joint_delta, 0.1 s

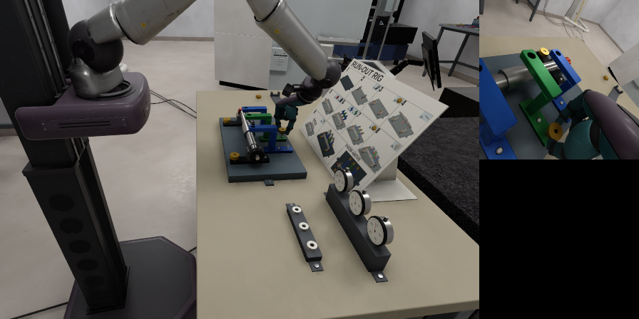R joints 20 61 21 72 15 67 -125, 573 18 927, 0 -1 -100, -34 94 0, 12, tips 15 29 124, 15 67 125, 6 44 66, -9 40 58, -20 38 54. Torso joints 774. Base. Camera 241 -740 1331, 20 81 -55, 98 -22 4

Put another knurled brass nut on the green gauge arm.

R500505499498499497498488t501508498i501491498m500500501r500499500l500501501 B500500500
